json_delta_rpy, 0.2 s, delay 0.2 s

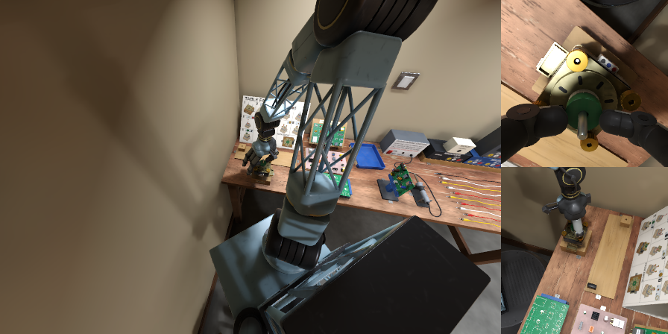R 466 -166 132, 0 0 -100, 11 99 0, 27, tips 0 -27 158, 30 96 176, 0 23 160, -30 97 175. Base. Camera 4 167 836, 53 -29 -80, -49 -87 0

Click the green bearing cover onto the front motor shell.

{"arm": {"position": {"x": -0.3, "y": -0.3, "z": -3.3}, "rotation": {"roll": -0.1, "pitch": -0.1, "yaw": 0.0}, "grip": 0.08}}
